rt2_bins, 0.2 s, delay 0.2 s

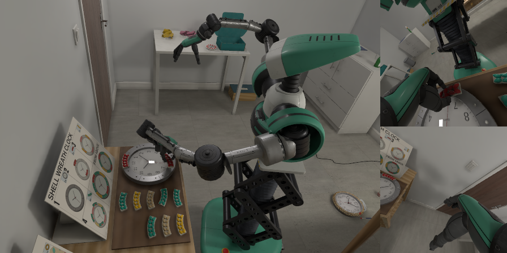R 442 -309 410, 0 0 -100, 100 0 0, 96, tips 15 -12 123, 21 106 124, 4 106 125, -13 107 122, -28 104 102. L 459 62 83, -1 0 -100, 86 51 -1, 11, tips 15 -27 125, 15 -64 126, 7 -44 67, -10 -41 60, -21 -41 54. Base. Camera 369 909 955, 1 -79 -62, -99 -9 10

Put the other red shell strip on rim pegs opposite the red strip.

0 128 128 128 128 128 128 0 128 128 128 128 128 128 128 128 128 128 128 128 128 128 128 126 121 123 128 128 115 255 128 128 128 128 128 128 128 128 128 128 128 128 128 128 128 128 128 128
